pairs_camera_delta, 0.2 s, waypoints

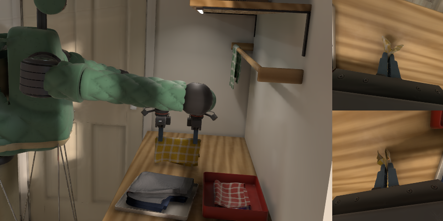R 142 149 1917, -4 96 26, -9 26 -96, 5. L -27 138 1928, -4 96 27, 9 -26 96, 4. Base. Camera 1529, 5 -97 -23

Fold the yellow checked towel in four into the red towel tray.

R: position x=+2 y=-12 z=-4 rotation rx=+0.4 ry=+0.5 rz=+0.1 grip=+1 | L: position x=+1 y=-11 z=-3 rotation rx=+0.2 ry=+0.3 rz=+0.1 grip=+3 | base forward=+0 left=+0 turn_left=+0.0
